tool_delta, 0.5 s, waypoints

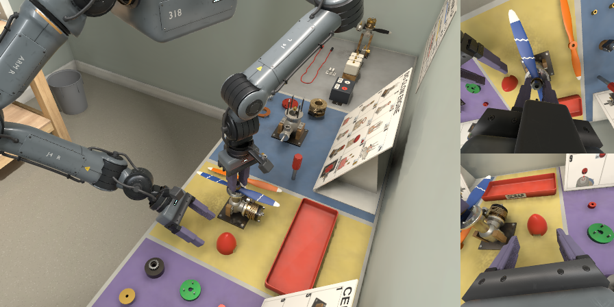R -53 782 500, 78 58 -24, -30 0 -95, 76. L 34 708 597, 0 100 0, 83 0 56, 26. Base. Camera 838, 1 71 71, 100 -2 0

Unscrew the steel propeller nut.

R500500500500500500500 L500500500500500623500 B500500500
